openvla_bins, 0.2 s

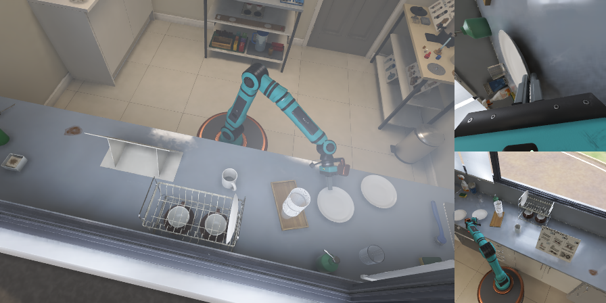R 565 200 1445, 9 99 3, -14 -2 99, 5. Base. Camera 1329, 6 -51 -86

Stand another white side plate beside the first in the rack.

126 112 107 130 131 128 0 128 128 128
